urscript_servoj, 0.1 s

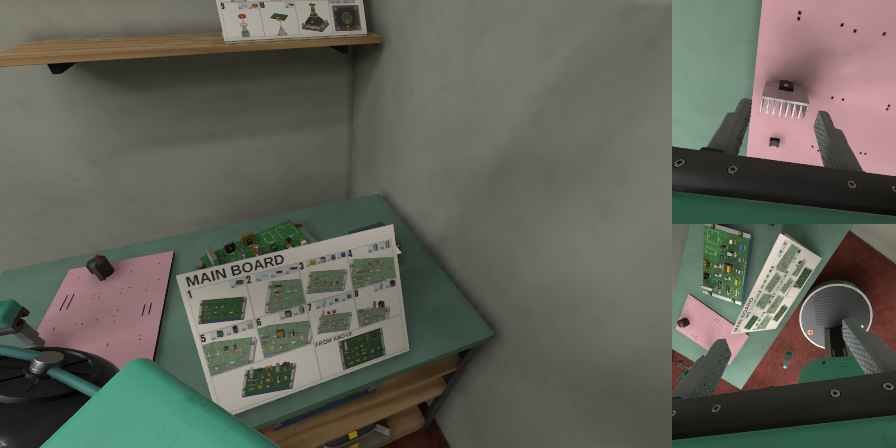R joints 146 5 -95 61 -38 103 -111, 459 75 1499, 8 18 -98, -4 -98 -19, 110. L joints 43 124 -101 100 116 -38 3, 94 759 857, -1 0 -100, 68 -73 0, 62. Torso joints 642. Base. Camera 128 42 1443, 68 35 -65, 45 -89 0
servoj([2.5486, 0.0798, -1.6505, 1.0611, -0.6677, 1.8029, -1.9444]) # right
rq_move(0) # right
servoj([0.7484, 2.1678, -1.7649, 1.7477, 2.0322, -0.6687, 0.0545]) # left
rq_move(112) # left
set_torso([0.642])
set_base([0.000, 0.000, 0.0000])

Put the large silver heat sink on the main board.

servoj([2.5497, 0.0782, -1.6500, 1.0578, -0.6672, 1.8050, -1.9449]) # right
servoj([0.8174, 2.1768, -1.7837, 1.7475, 1.9778, -0.7103, 0.0827]) # left
set_torso([0.641])
set_base([0.000, 0.000, -0.0001])
